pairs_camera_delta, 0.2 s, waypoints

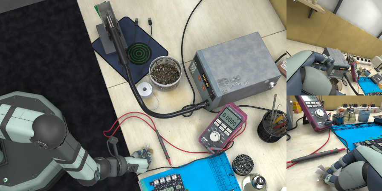R 10 198 1374, 32 -32 89, 91 38 -18, 0, tips 13 32 104, 14 44 105, 6 36 59, -8 34 53. L -184 -395 1227, 26 95 -16, -95 22 -21, 81, tips 13 10 103, 18 -89 104, 3 -89 105, -11 -90 102. Camera 1355, -3 -39 -92

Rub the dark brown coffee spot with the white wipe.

R: position x=+15 y=-4 z=+2 rotation rx=+0.0 ry=+0.1 rz=+0.0 grip=+1 thumb thumb_x=+0 thumb_y=+2 thumb_z=-1 index index_x=+1 index_y=-1 index_z=+0 middle middle_x=+0 middle_y=+0 middle_z=+1 ring ring_x=+0 ring_y=+0 ring_z=+1 | L: position x=+0 y=-1 z=+0 rotation rx=+0.0 ry=-0.1 rz=+0.0
